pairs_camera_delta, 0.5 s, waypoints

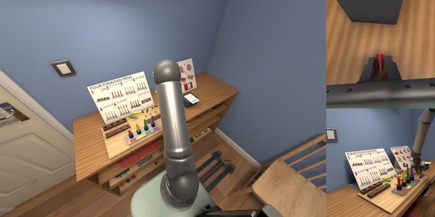R 117 10 930, 41 31 86, 68 52 -51, 23. Base. Camera 690, 0 -70 -71

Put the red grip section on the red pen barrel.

position x=+0 y=+0 z=+0 grip=-14 | base forward=+0 left=+0 turn_left=+0.0
